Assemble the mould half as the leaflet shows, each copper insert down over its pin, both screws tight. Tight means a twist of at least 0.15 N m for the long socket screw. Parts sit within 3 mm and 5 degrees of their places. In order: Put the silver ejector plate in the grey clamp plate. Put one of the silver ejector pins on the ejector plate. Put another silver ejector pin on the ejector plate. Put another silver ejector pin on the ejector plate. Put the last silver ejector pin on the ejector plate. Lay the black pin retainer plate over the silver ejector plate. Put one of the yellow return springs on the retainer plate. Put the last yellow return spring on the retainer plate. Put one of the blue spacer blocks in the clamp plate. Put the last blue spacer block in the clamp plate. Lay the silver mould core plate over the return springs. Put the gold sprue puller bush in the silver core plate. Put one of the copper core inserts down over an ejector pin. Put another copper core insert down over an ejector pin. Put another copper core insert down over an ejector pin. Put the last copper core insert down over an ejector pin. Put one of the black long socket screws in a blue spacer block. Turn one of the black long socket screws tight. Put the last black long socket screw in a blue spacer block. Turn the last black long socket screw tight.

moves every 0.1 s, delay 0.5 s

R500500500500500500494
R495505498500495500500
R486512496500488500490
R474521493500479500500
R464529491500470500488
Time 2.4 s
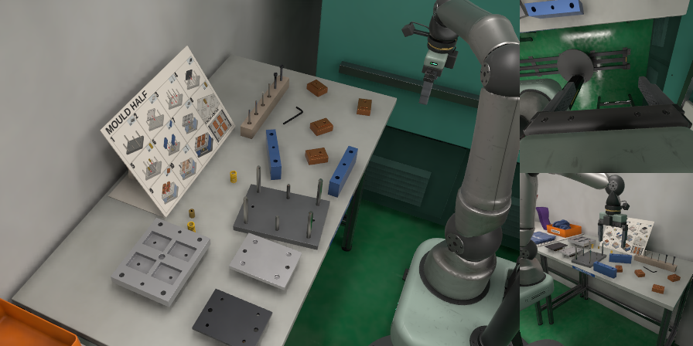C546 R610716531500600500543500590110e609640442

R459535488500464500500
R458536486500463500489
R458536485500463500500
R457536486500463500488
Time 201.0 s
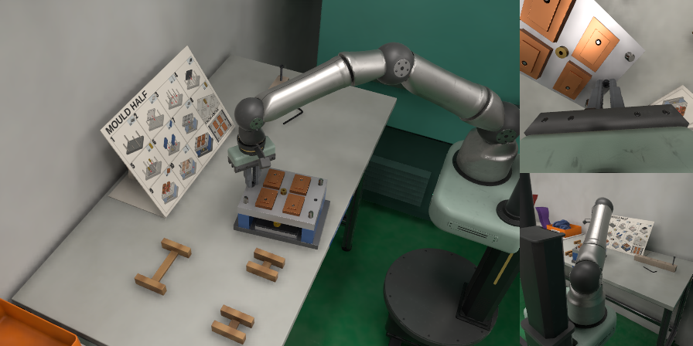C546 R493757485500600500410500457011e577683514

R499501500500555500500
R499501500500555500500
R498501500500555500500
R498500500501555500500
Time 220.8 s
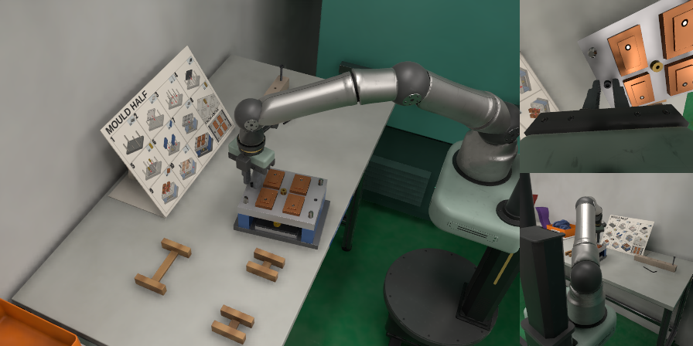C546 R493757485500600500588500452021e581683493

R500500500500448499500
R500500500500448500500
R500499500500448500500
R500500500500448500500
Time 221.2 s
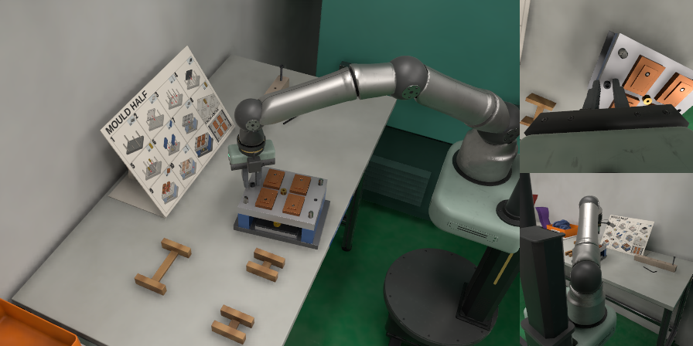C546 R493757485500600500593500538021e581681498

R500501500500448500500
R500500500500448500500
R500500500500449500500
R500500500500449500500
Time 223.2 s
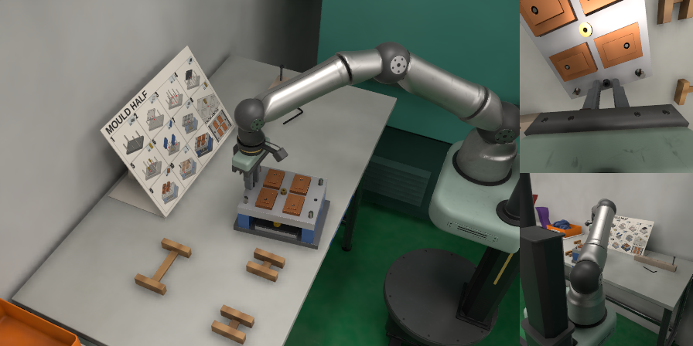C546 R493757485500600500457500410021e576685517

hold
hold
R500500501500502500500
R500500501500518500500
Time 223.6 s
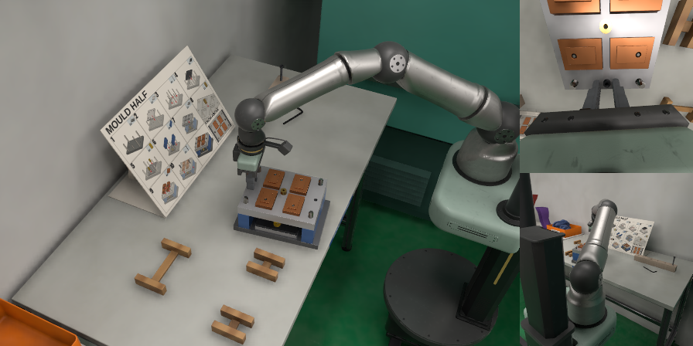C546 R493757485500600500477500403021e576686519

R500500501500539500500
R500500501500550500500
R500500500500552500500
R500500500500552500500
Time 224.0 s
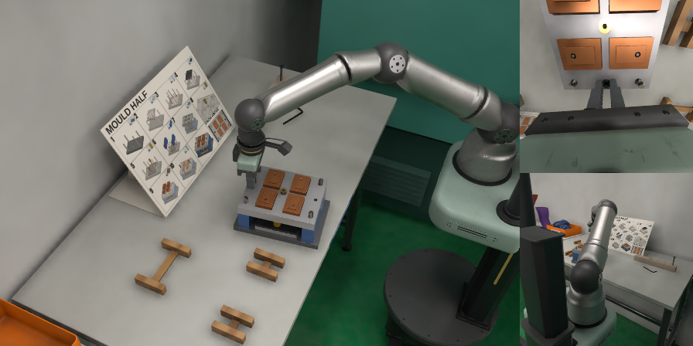C546 R493757485500600500476500403012e576686519

R500500500500552500500
R500500500500552500500
R499500500500552500500
R499500500500552500500
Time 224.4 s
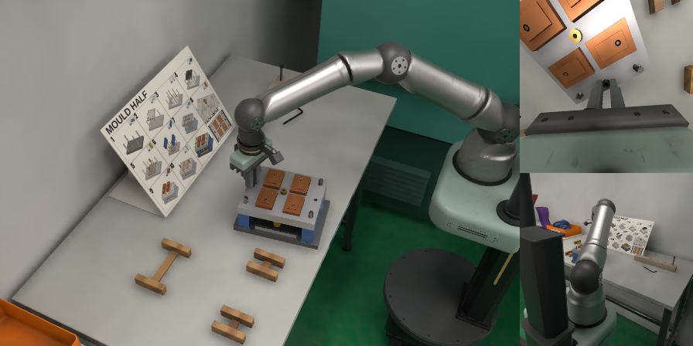C546 R493757485500600500427500432012e576685517

R499500500501552500500
R498500500501552500500
R498500500500552500500
R498500500500552501500
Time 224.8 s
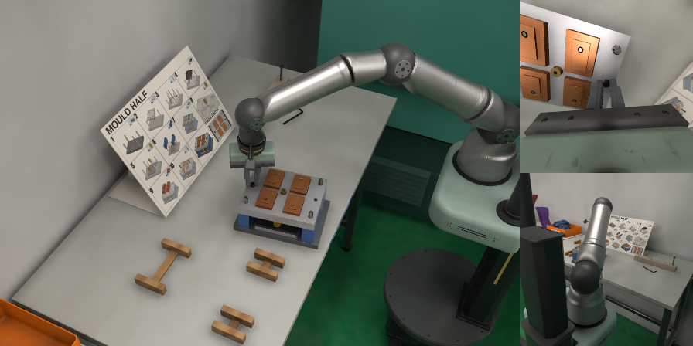C546 R493757485500600500400500505012e578683513

R498500500500552501500
R498500501500552501500
R499500501500551500500
R499500501501552500500
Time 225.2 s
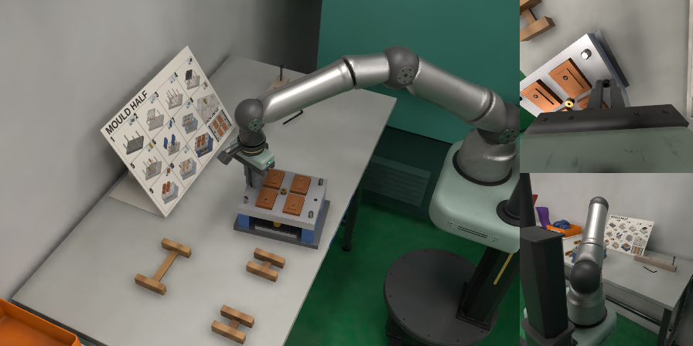C546 R493757485501600500442501581012e579682507

R499500501501552500500
R499500501500552500500
R499500501500552501500
R499500501501552501500
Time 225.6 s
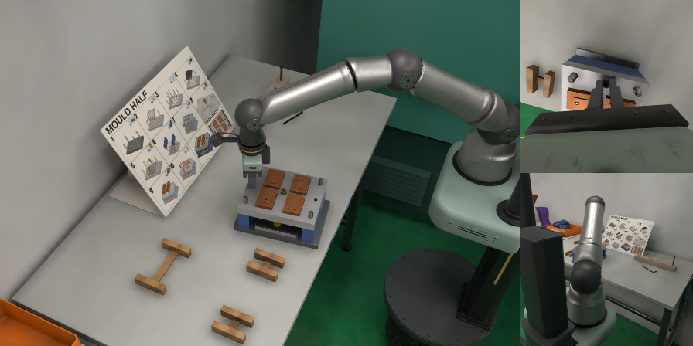C546 R493757485501600500507500600011e580681504

R499500501501552500500
R499500501500552500500
R499500501500551500500
R499500501501552500500
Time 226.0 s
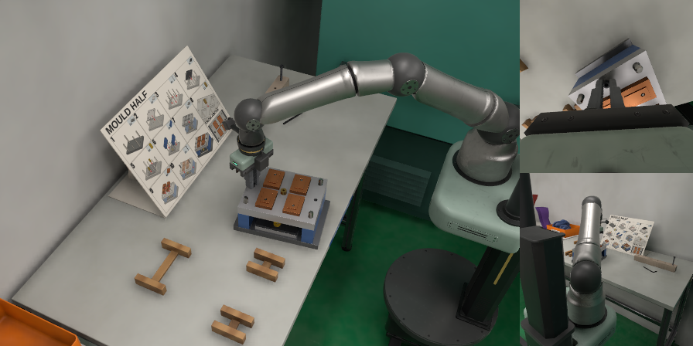C546 R493757485501600499576500565011e580682500

R499500501501552500500
R499500501501552500500
R499500501501551500500
R499500501501534501500
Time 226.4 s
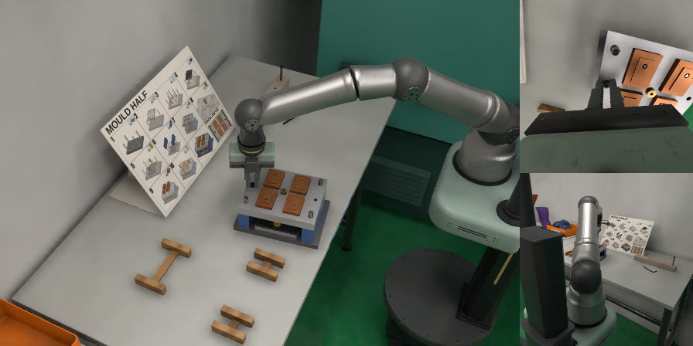C546 R493757485501600499598499481011e581682495

R499500501500513501500
hold
hold
R500500500500500500500
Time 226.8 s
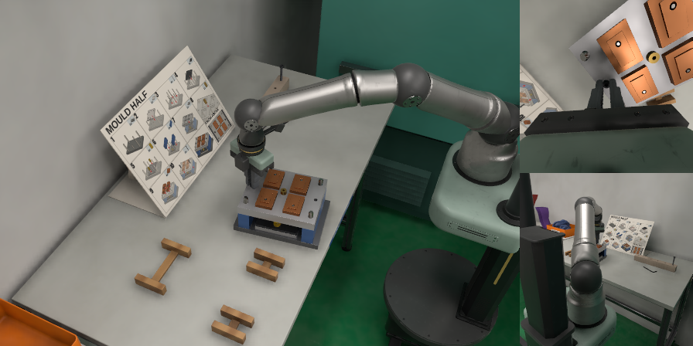C546 R493757485501600500563499422011e581683492

hold
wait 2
R500500500500499500510
hold
R500500500500500500500
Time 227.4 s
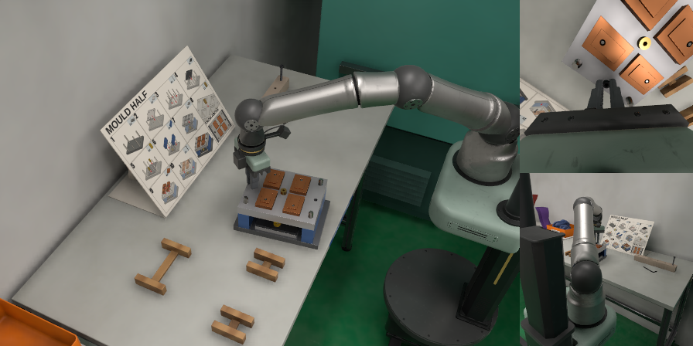C546 R493757485500600500545499411011e582683490

hold
R500500500500495500500
R499500500501475500500
R499500501500457500500
R500500501500450500500
R500500501500448500500
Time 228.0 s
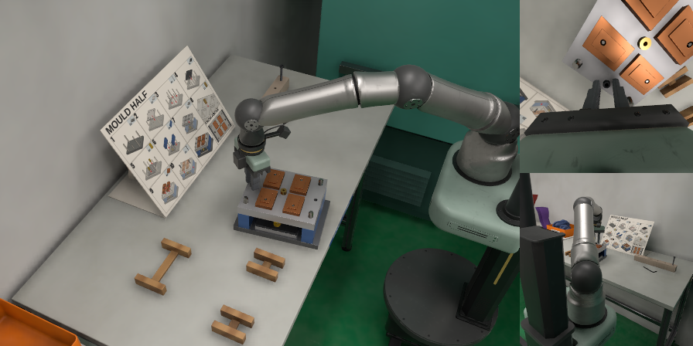C546 R493757485500600500545499411021e582683490

R500500499500447500500
R500499501500448500500
R500499501500449500500
R500500500500448500500
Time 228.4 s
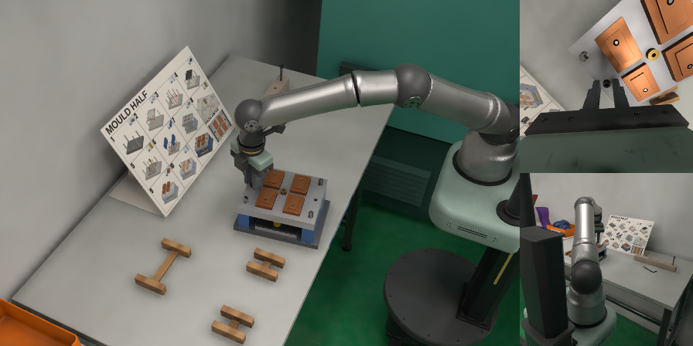C546 R493758485501600500574500432021e581683492

R500501500500448500500
R500500500500448500500
R500500500500448500500
R500500500500448499500
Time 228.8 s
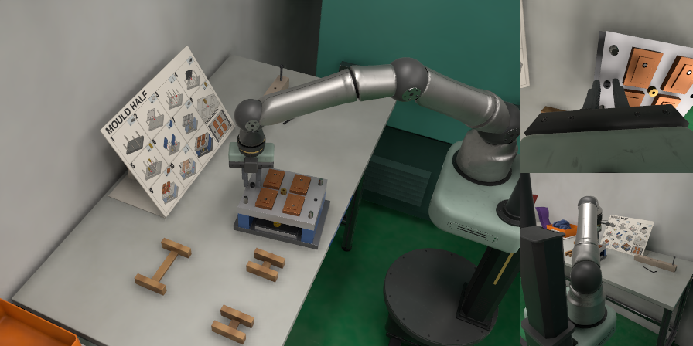C546 R493757485500600500600500505021e581682496

R500500500500448499500
R500501500500449500500
R500500500500449500500
R500499500500448500500
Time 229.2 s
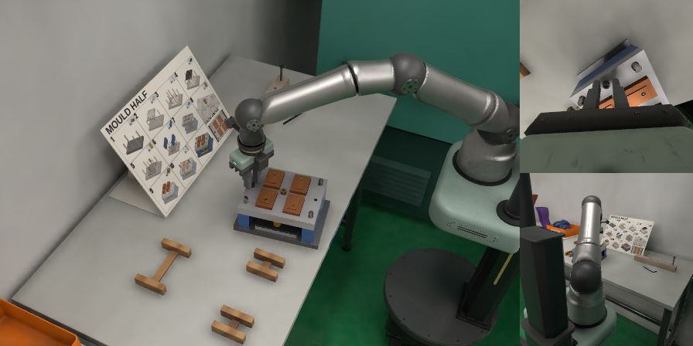C546 R493757485500600500566500575021e580681501

R500500500500448500500
R500500500500448500500
R500500500500448500500
R500500500500448500500
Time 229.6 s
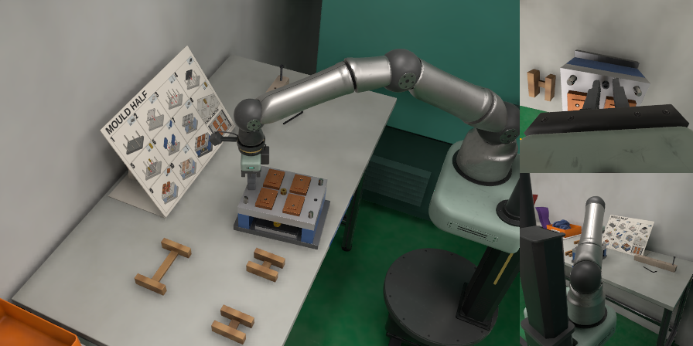C546 R493758485501600500493500600021e579682505

R500500500500448500500
R500500500500448500500
R500500500500449500500
R500500500500449500500
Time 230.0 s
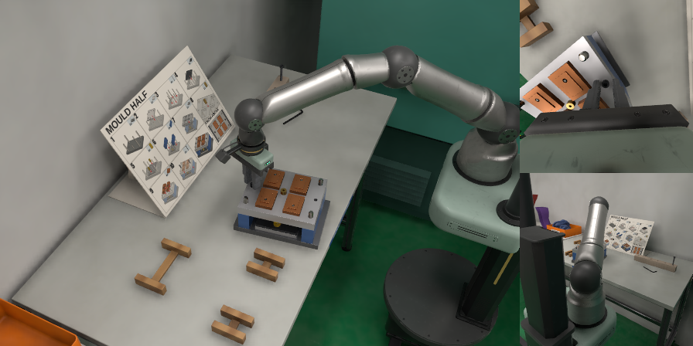C546 R493757485501600500424500565021e578682509

R500501500500448500500
R500500501500448500500
R500500500500448500500
R500500500500453500500
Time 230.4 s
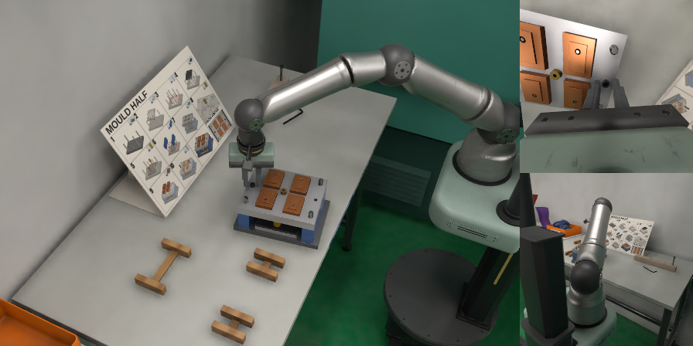C546 R493757485501600500400501491021e577683513

R500500500500472500500
hold
hold
R500500500500500500479
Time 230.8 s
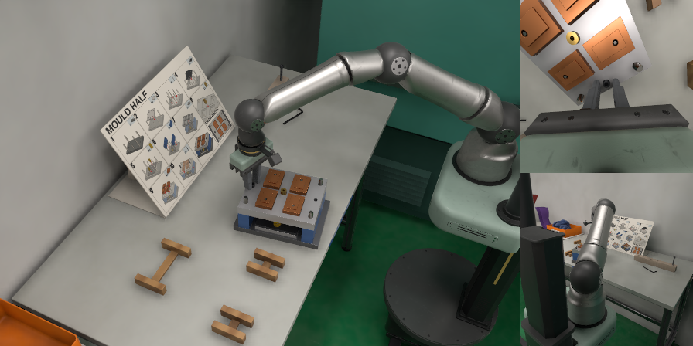C546 R493757485500600500445501417021e576685518

hold
R500500501
hold
R500500501500505500500
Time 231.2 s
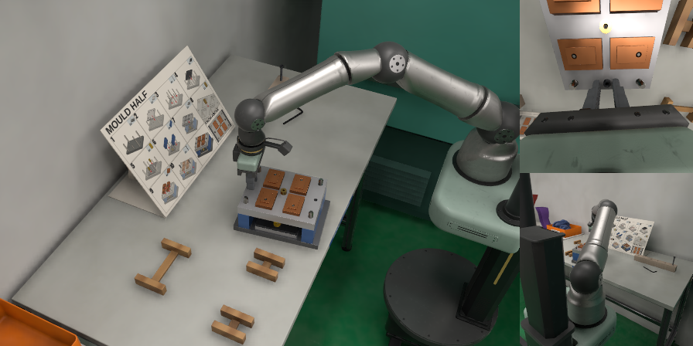C546 R493757485500600500477501403021e576686519

R500500501500524500500
R500500501500543500500
R500500501500551500500
R500500501500552500500
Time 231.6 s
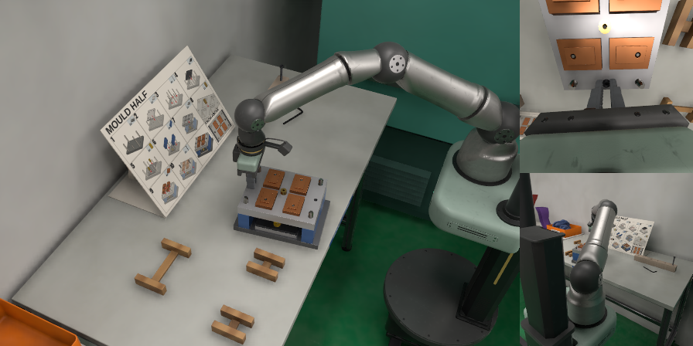C546 R493757485500600500477500403012e576686519

R500500500500552500500
R500500500500552500500
R499500500500552500500
R499500500501552500500
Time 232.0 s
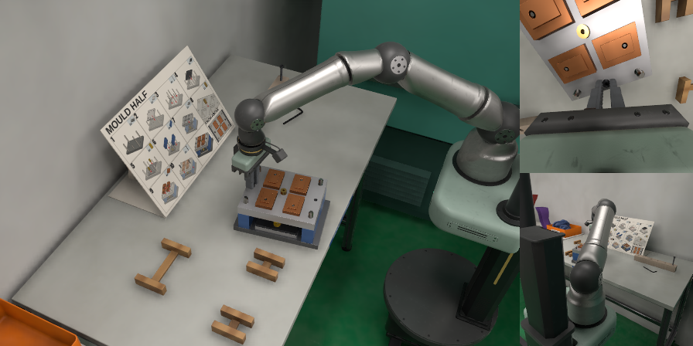C546 R493757485500600500430500429012e577684516

R499500500501551500500
R499500500500552500500
R498500500500552500500
R498500500500552500500
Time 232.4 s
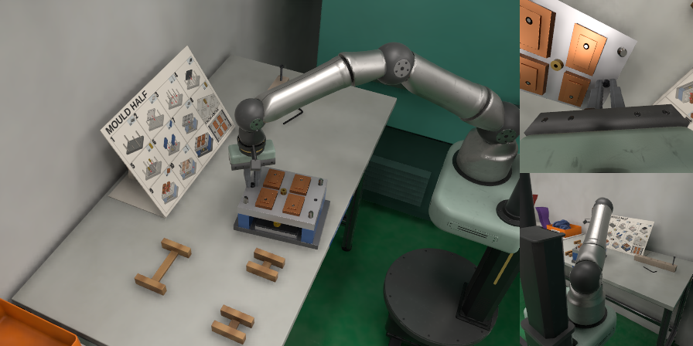C546 R493757485500600500400500491012e577683514

R498500500500551501500
R498500501500551501500
R499500501500552500500
R499500501501552500500
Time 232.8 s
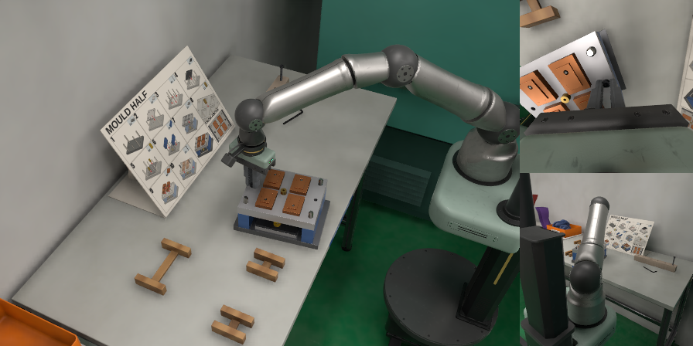C546 R493757485501600500430501572012e579682508

R499500501501552500500
R499500501500547500500
R499500501500527501500
R499500501500509501500
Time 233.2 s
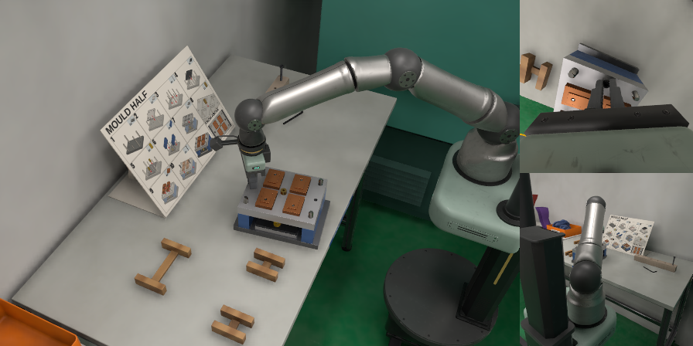C546 R493757485501600500492500600011e579681505

hold
hold
R499500501501507500500
R499500501501515500500
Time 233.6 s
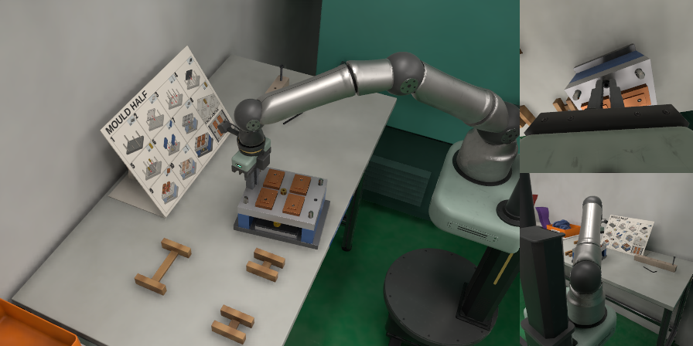C546 R493758485501600500560500580011e580681501

R499500501500522500500
R499500501500526500500
R499500501500521500500
R499500501501513500500
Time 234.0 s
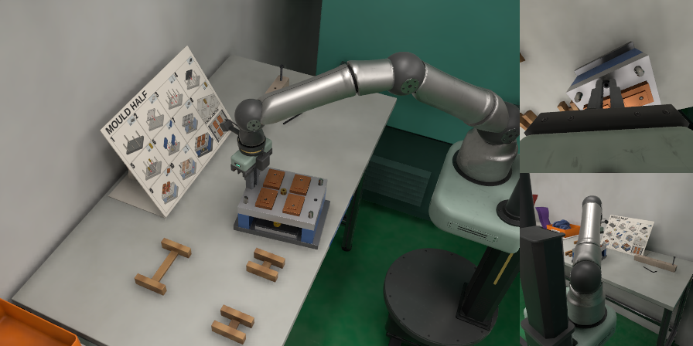C546 R493758485501600500565500576011e580681500

R499500501501510501500
R499500501500509501500
R499500501500509500500
R499500501500511500500
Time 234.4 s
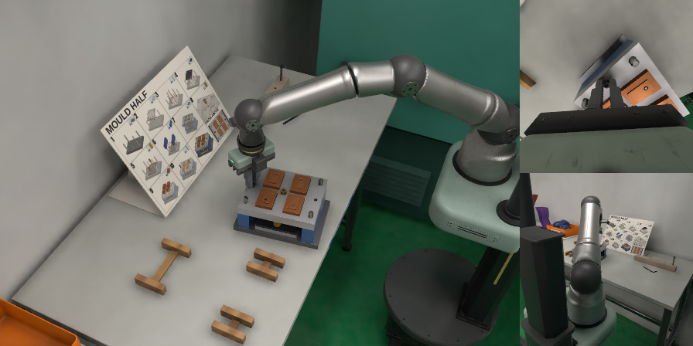C546 R493758485501600499587500550011e580682499

R499500501501518500500
R499500501501524500500
R499500501500520500500
R499500501500513500500
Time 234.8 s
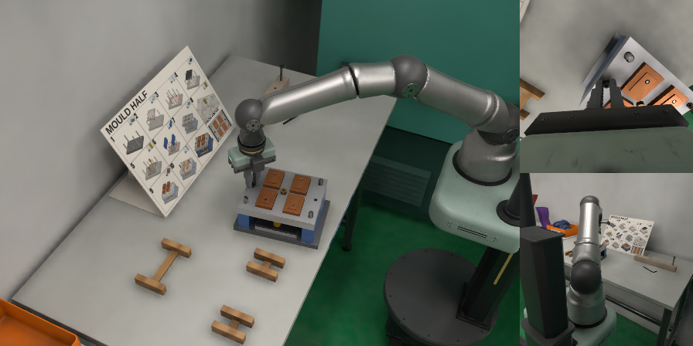C546 R493758485500600500593500538011e581681498

R499500501500510501500
R499500501501509501500
R499500501501509500500
R499500501500511500500
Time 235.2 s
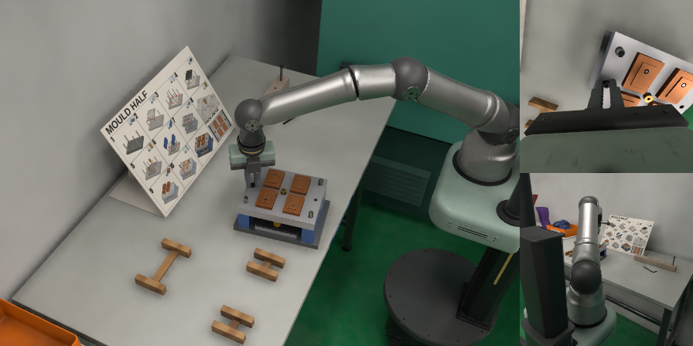C546 R493758485501600500600499509011e581682497

R499500501500518500500
R499500501500525500500
R499500501500529500500
R499500501501528500500
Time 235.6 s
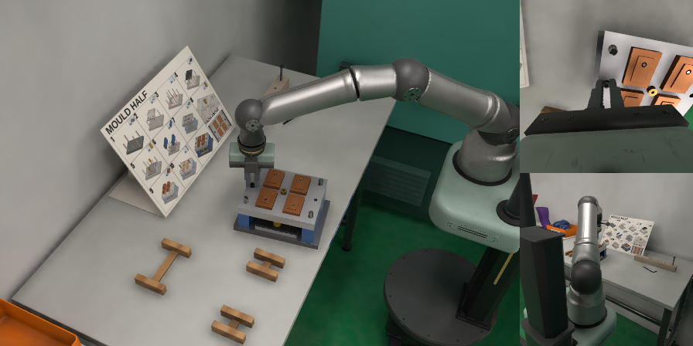C546 R493758485500600500600500493011e581682496

R499500501501521500500
R500500500500494500500
hold
hold
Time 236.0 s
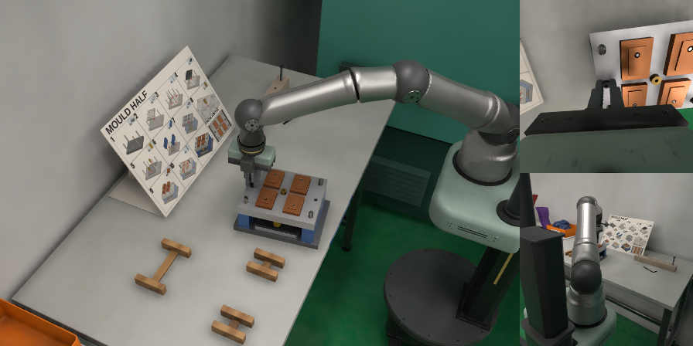C546 R493758485501600499593499463011e581682494

hold
hold
R500500500500511501500
R499500500500522501500
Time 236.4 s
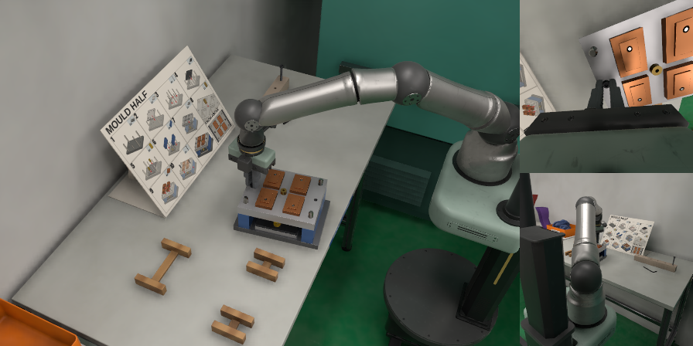C546 R493758485501600500588499453011e581682493

R499500500500525501500
R499500500500526500500
R499500500500526500500
R499500500500526500500
R499500501500526501500
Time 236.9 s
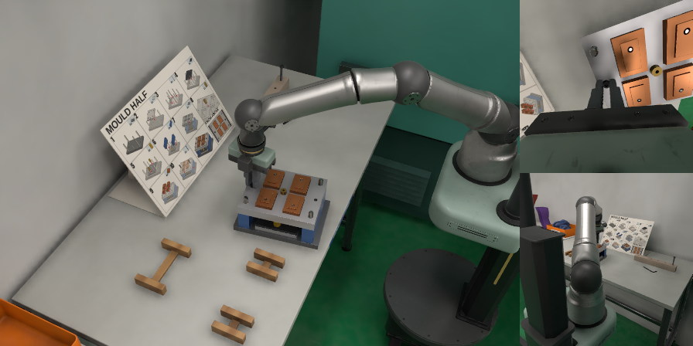C546 R493758485500600500582500443011e582682493

R500500501500525500513
R500500501500516500500
hold
hold
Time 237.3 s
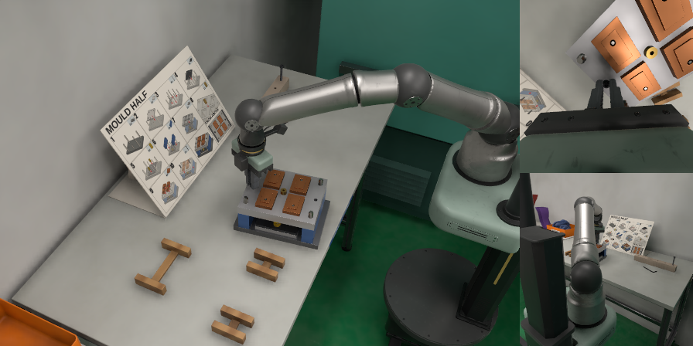C546 R493758485500600500559499419011e582683491

R500498500
R500489501
R501479506500497500500
R505479525500487500500
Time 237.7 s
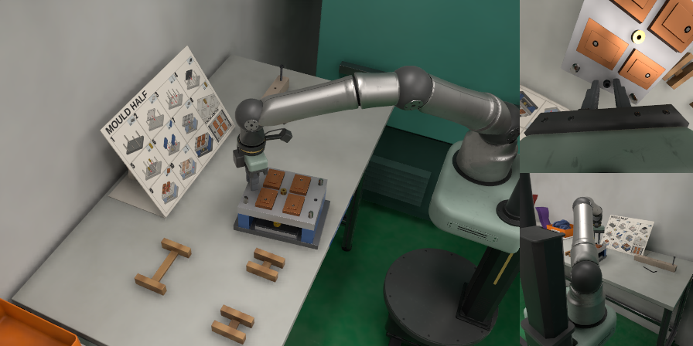C546 R493758485500600499529500404024e582683490

R508485545500477500500
R510493557500472500500
R511498560501470500500
R511500562501469500500
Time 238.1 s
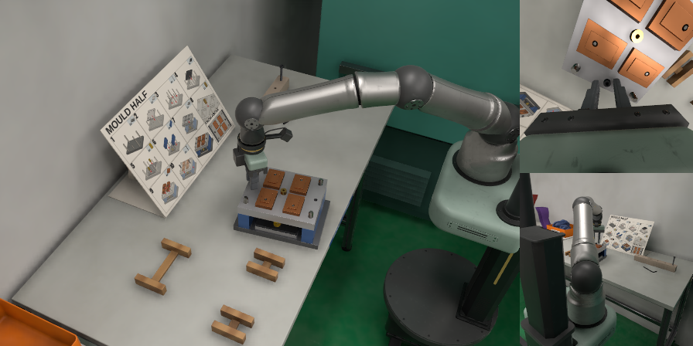C546 R493754486500600500529500404024e583682491

R512500563500468500500
R511500563500468500500
R511500562500469500500
R511501562501469499500
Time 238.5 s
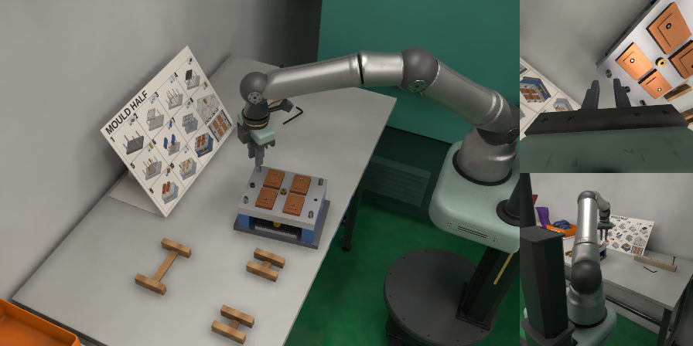C546 R496749503500600499556500417024e585675499

R511501562501468500503
R511500562500468500500
R512500562500469500500
R511501562500469500500
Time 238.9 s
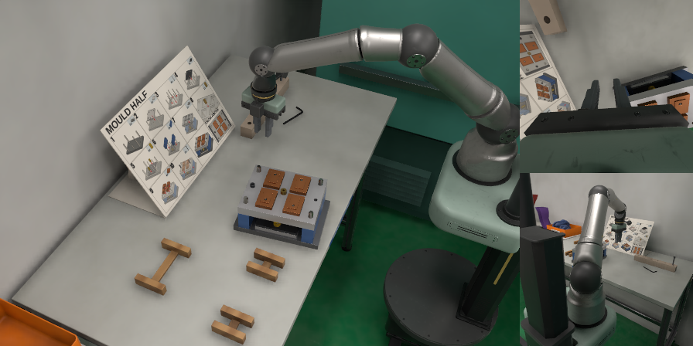C546 R501749530499600500588500452024e588669513

R511501562500468500500
R511501563501468500500
R511500562501469500500
R511500562500469500500
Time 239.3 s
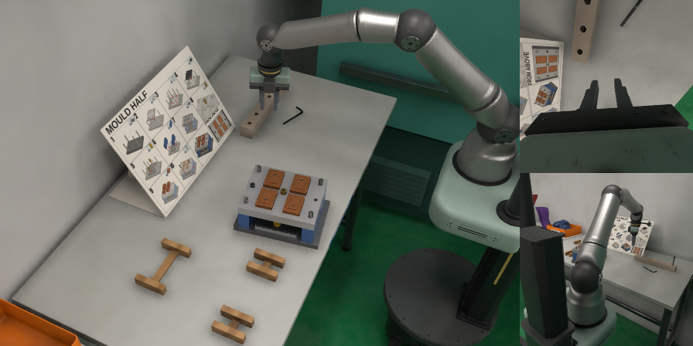C546 R506749558500600500600500499027e589669528

R511501562500469500500
R511503560501470500500
R510505553501472500500
R506512536500482500500
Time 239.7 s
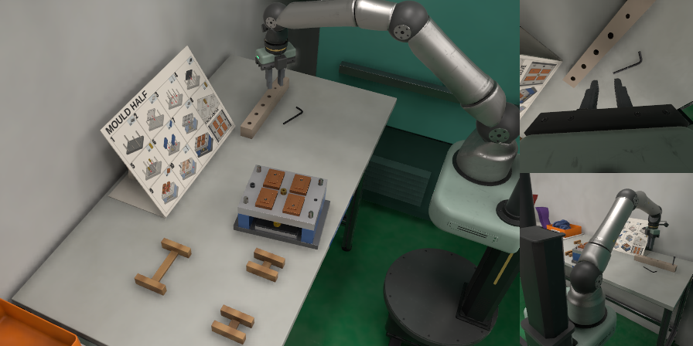C546 R511749585500600500589500545027e590673544

R502517516500492500500
R500512504
hold
hold
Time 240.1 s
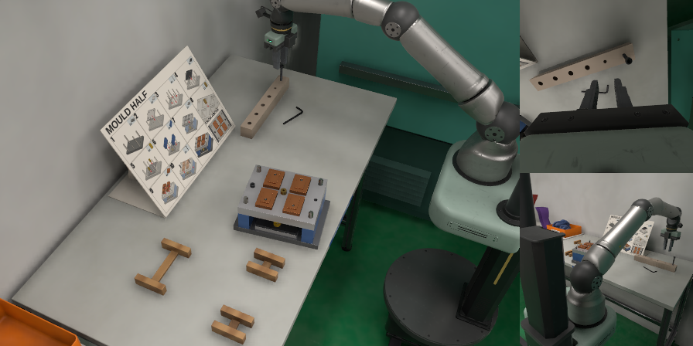C546 R517750615500600500555500584027e590686565

hold
R499505500500499500500
R499509500
R500510500
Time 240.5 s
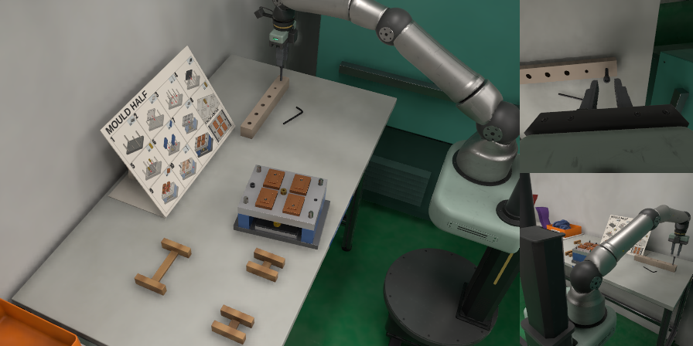C546 R518755622500600500544500590027e590690568

R500508500
R500506500
R500504500500500500473
hold
